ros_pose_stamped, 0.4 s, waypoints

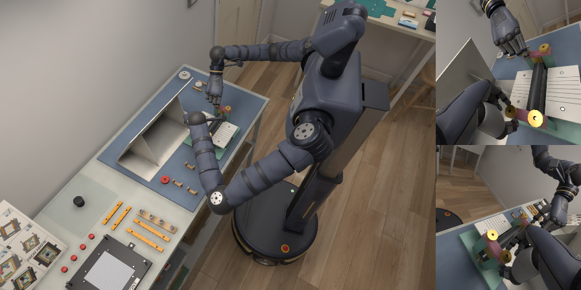R 443 -139 148, 0 3 -100, -18 98 3, 17, tips 16 24 124, 15 70 125, 6 43 74, -10 40 66, -22 39 60. L 488 36 148, 1 -3 -100, -43 90 -3, 17, tips 15 -24 124, 15 -69 125, 7 -43 74, -10 -40 66, -21 -39 59. Base. Camera 234 812 1194, 12 -56 -82, -97 -25 4
right_pose: {position: {x: 0.4428, y: -0.1390, z: 0.1478}, orientation: {x: -0.090, y: 0.996, z: 0.017, w: 0.001}}
right_gripper: {position: 0.0175}
right_thumb: {thumb_x: 0.0156, thumb_y: 0.0239, thumb_z: 0.1239}
right_index: {index_x: 0.0152, index_y: 0.0695, index_z: 0.1253}
right_middle: {middle_x: 0.0064, middle_y: 0.0433, middle_z: 0.0742}
right_ring: {ring_x: -0.0097, ring_y: 0.0401, ring_z: 0.0662}
right_little: {little_x: -0.0215, little_y: 0.0394, little_z: 0.0595}
left_pose: {position: {x: 0.4882, y: 0.0363, z: 0.1477}, orientation: {x: -0.220, y: 0.975, z: -0.015, w: 0.004}}
left_gripper: {position: 0.0175}
left_thumb: {thumb_x: 0.0149, thumb_y: -0.0240, thumb_z: 0.1242}
left_index: {index_x: 0.0153, index_y: -0.0695, index_z: 0.1254}
left_middle: {middle_x: 0.0066, middle_y: -0.0434, middle_z: 0.0737}
left_ring: {ring_x: -0.0097, ring_y: -0.0404, ring_z: 0.0659}
left_little: {little_x: -0.0209, little_y: -0.0395, little_z: 0.0591}
base: {forward: 0.0000, left: 0.0000, turn_left: 0.000}

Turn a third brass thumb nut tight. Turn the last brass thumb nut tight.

right_pose: {position: {x: 0.4434, y: -0.1381, z: 0.1473}, orientation: {x: -0.090, y: 0.996, z: 0.016, w: 0.001}}
right_gripper: {position: 0.0087}
right_thumb: {thumb_x: 0.0157, thumb_y: 0.0326, thumb_z: 0.1227}
right_index: {index_x: 0.0161, index_y: 0.0589, index_z: 0.1231}
right_middle: {middle_x: 0.0063, middle_y: 0.0433, middle_z: 0.0743}
right_ring: {ring_x: -0.0098, ring_y: 0.0400, ring_z: 0.0660}
right_little: {little_x: -0.0215, little_y: 0.0394, little_z: 0.0592}
left_pose: {position: {x: 0.4879, y: 0.0361, z: 0.1475}, orientation: {x: -0.220, y: 0.975, z: -0.015, w: 0.004}}
left_gripper: {position: 0.0000}
left_thumb: {thumb_x: 0.0165, thumb_y: -0.0467, thumb_z: 0.1184}
left_index: {index_x: 0.0182, index_y: -0.0465, index_z: 0.1188}
left_middle: {middle_x: 0.0066, middle_y: -0.0434, middle_z: 0.0717}
left_ring: {ring_x: -0.0097, ring_y: -0.0404, ring_z: 0.0639}
left_little: {little_x: -0.0209, little_y: -0.0395, little_z: 0.0571}
base: {forward: 0.0000, left: 0.0000, turn_left: -0.001}
